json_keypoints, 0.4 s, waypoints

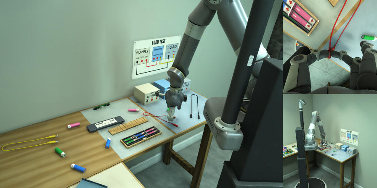R 312 279 75, 10 -3 -99, 96 -27 11, 4, tips 0 -16 158, 30 101 174, 0 12 160, -30 101 174. Base. Camera -712 508 753, 88 -5 -47, -2 -100 6
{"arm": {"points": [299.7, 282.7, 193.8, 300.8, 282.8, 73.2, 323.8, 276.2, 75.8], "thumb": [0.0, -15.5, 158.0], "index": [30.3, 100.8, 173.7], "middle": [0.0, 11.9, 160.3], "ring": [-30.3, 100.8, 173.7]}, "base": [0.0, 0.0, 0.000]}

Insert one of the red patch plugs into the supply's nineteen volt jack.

{"arm": {"points": [315.9, 278.9, 232.2, 318.1, 279.3, 111.8, 337.7, 282.9, 113.8], "thumb": [0.0, -13.1, 156.5], "index": [30.3, 107.5, 169.5], "middle": [0.0, 8.3, 158.2], "ring": [-30.3, 106.4, 170.1]}, "base": [-0.2, 0.0, 0.000]}
